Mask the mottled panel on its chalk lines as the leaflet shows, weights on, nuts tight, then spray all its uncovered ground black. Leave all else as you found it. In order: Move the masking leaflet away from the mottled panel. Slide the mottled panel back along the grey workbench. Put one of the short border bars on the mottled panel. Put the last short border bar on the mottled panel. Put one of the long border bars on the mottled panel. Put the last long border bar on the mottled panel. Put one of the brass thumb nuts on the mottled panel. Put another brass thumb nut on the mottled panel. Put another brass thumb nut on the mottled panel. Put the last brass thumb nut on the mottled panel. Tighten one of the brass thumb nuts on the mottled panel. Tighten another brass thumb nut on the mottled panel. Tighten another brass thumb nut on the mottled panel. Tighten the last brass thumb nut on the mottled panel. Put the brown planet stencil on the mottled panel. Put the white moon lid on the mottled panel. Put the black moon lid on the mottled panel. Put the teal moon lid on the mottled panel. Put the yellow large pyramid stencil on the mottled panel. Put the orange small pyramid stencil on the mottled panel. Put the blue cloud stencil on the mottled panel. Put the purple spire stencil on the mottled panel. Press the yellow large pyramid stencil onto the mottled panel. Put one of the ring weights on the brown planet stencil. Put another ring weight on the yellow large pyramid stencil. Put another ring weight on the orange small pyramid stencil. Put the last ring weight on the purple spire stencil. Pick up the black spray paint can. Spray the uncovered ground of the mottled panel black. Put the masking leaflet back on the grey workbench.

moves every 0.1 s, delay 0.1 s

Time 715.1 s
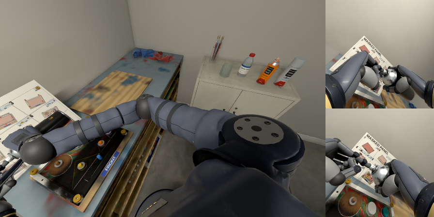C549 R376605295458589519417454531032t511524622i519575624m504565624r488570621l472602603e483581325 L373599279500491600597525503000t521456581i517450625m506457575r490460566l478461560e407604154 E460549

R505498507 L509501523
R506497508 L510500522
R507496507 L511500522
R507497507 L511500523
R506497507 L510500523
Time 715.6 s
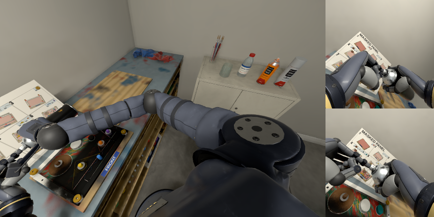C549 R380605304458589519417454531032t511524622i519575624m504565624r488570621l472602603e489581331 L377599288500491600597525503000t521456581i517450625m506457575r490460566l478461560e408611163 E460549

R505497507 L510501522i499496501
R505498507e508495508 L510501522
R506497508e508495508 L510501523
R506497507e508496507 L510500523
R506497507 L510500523i499496501
